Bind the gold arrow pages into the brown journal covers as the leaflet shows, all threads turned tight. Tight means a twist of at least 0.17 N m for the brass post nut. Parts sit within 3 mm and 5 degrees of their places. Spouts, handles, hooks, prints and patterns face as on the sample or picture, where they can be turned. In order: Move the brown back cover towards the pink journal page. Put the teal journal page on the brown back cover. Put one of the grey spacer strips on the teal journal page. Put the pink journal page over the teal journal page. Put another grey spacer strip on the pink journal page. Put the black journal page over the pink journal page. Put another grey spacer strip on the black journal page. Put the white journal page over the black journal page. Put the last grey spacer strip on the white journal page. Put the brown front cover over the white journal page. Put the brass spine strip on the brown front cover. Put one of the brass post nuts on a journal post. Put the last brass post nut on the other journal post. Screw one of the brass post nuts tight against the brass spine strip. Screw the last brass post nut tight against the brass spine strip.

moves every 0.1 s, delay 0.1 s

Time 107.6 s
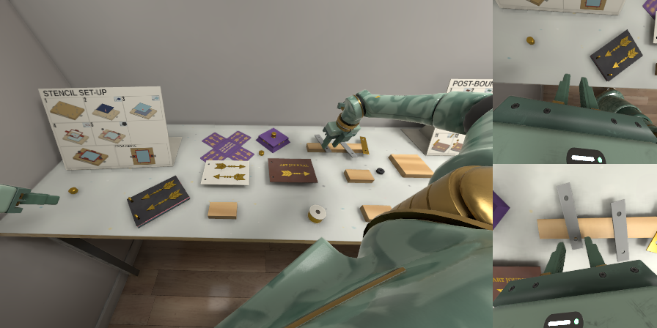C548 R591625389496597524599500515038e612542314 L384595308509588547598500481019e377556211 E466547

R500510499
R500505499
hold
R500500500
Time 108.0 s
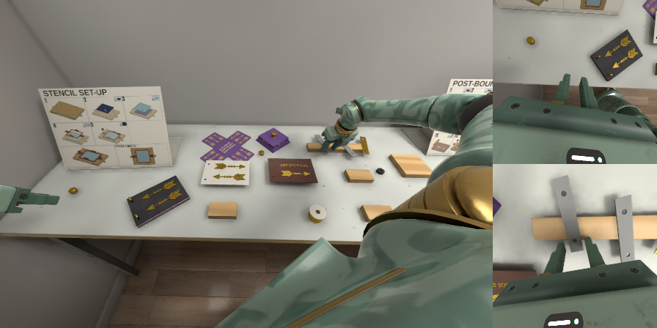C548 R591628389496597524599500515038e611542314 L384595308509588547598500481019e377556211 E466547

R500500500500501501463
hold
R501499500500500500500
hold
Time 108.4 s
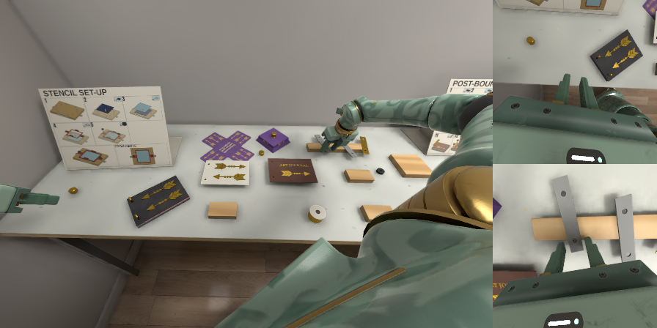C548 R591628389496597524599501515038e611542314 L384595308509588547598500481019e377556211 E466547

hold
hold
hold
hold
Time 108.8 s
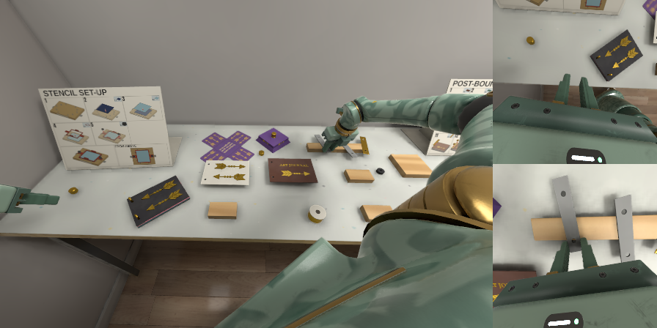C548 R591628389496597524599500515022e611542315 L384595308509588547598500481019e377556211 E466547

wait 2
R500489499
R497479498
R486475493500499500500
R474477487500498500500
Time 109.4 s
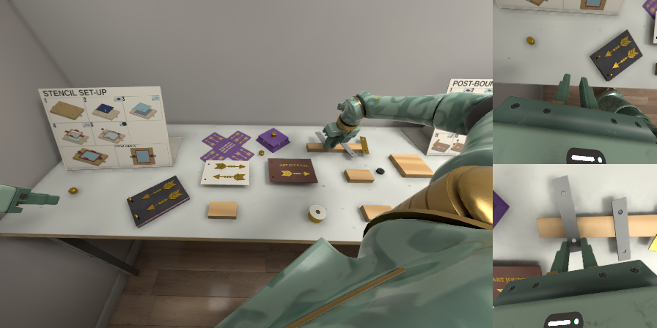C548 R588621388496597524599500515022e613542312 L384595308509588547598500481019e377556211 E466547

R462485482500497500500
R455494478500496500500
R451499476500496500500
R451500476499496500500
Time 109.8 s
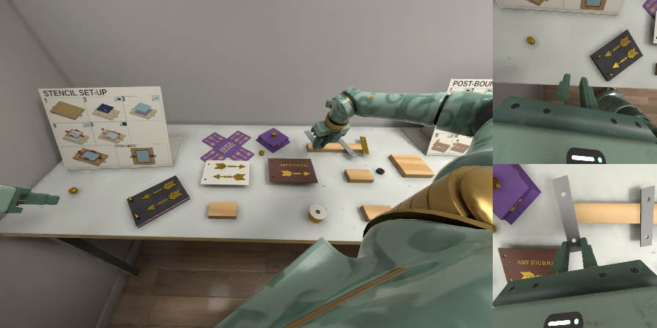C548 R570617380495597524598500520022e613541312 L384595308509588547598500481019e377556211 E466547

R451500476499496500500
R451500477500496500500
R452500477500495501500e484496518
R452499476500495501500e480493520
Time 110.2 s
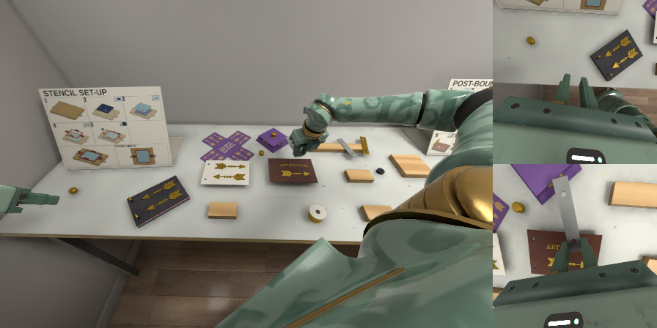C548 R549618370494597524596500526022e608541318 L384595308509588547598500481019e377556211 E466547

R452499477500496500500e475495522
R452500476500496500500e471497523
R451500476500496500500
R452499477500496501500
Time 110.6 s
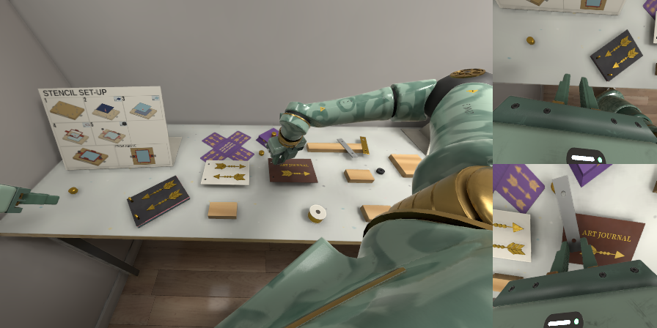C548 R527618361492597524595500532022e596539328 L384595308509588547598500481019e377556211 E466547

R452500476499496501500
R451500477500495500500
R451499477500495500500
R451499477500496501500e453499515
